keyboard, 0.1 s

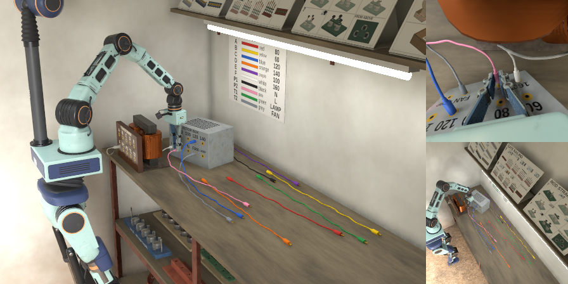R -174 898 2643, 2 100 2, -68 0 73, 12. Base. Camera 966, 0 31 95, 100 1 0

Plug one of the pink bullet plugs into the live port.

> d3 w3 x12
